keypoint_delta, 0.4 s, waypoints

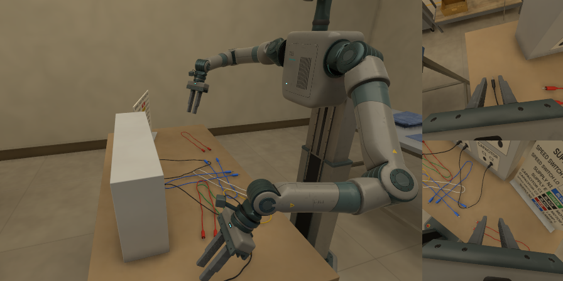R -106 401 1357, -23 93 -27, -75 0 66, 34. L -13 574 464, -56 82 -13, -22 0 98, 34. Base. Camera 646, 0 40 92, 100 -1 0

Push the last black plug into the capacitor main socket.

R500500500 L499520499501500494500500503 B500500500
